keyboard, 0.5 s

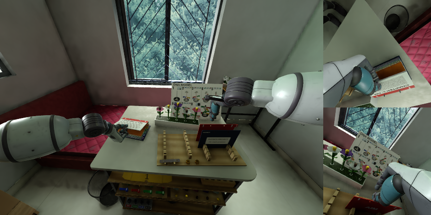R 288 368 495, 2 100 9, 25 -9 96, 2, tips 21 42 154, 24 74 155, 9 54 93. L -235 490 534, 30 26 92, -18 -93 32, 0, tips 22 -51 153, 26 -68 155, 9 -56 78. Base. Head 0 32. Camera 572, 0 53 85, 100 0 0

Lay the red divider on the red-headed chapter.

R> d40 f17 s8 i1 e2 L> f2
